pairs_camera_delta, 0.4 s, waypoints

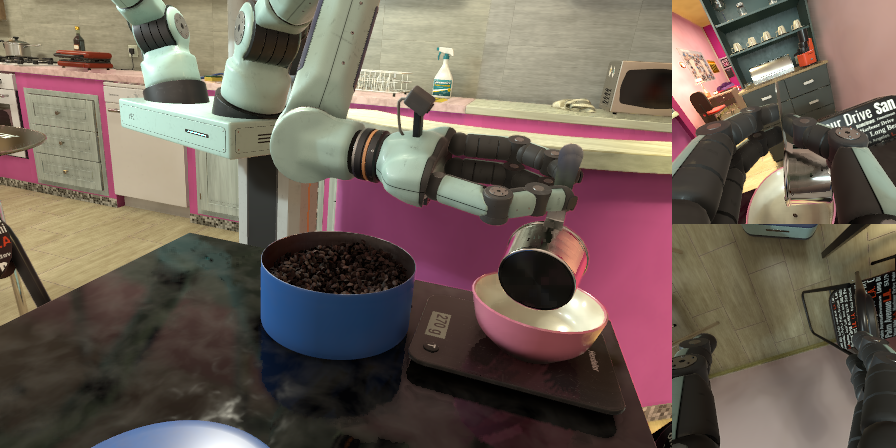R -677 -196 721, -6 94 33, 74 27 -62, 152, tips 0 -92 177, 15 90 178, -15 90 178. L 212 -31 454, 89 24 -39, -46 52 -72, 0, tips 0 8 176, 15 -11 177, -15 -9 178. Camera 1074, 6 -94 -33

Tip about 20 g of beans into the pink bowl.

R: position x=+0 y=+0 z=+0 index index_x=+0 index_y=+0 index_z=+0 middle middle_x=+0 middle_y=+0 middle_z=+0 | L: position x=+4 y=-2 z=+7 rotation rx=-2.0 ry=-0.5 rz=+1.0 thumb thumb_x=+0 thumb_y=-27 thumb_z=-15 index index_x=+0 index_y=+26 index_z=-14 middle middle_x=+0 middle_y=+23 middle_z=-12
